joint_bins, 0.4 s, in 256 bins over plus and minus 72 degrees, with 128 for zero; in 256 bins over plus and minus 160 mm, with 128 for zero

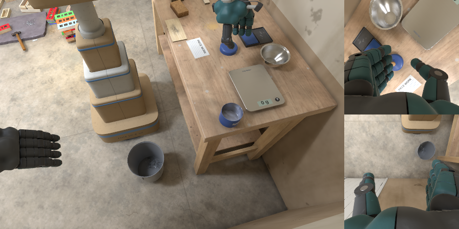R joints 59 13 36 16 -103 -85, 643 -241 938, -18 0 -98, 0 100 0, 156, tips 0 -96 181, 43 93 184, 14 93 184, -14 93 184, -43 93 184. L joints -21 83 114 -124 74 -22, 336 611 965, 12 31 -94, 71 -69 -14, 52, tips 0 40 180, 43 -38 183, 14 -38 183, -14 -38 183, -43 -38 183. Torso joints 617. Camera 966 184 1592, -47 10 -88, 25 97 -2

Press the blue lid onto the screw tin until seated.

128 128 128 128 128 128 255 128 128 128 128 128 128 128 128 128 128 128 128 128 128 128 112 143 127 138 114 137 88 128 128 128 128 128 128 128 128 128 128 128 128 128 128 128 128
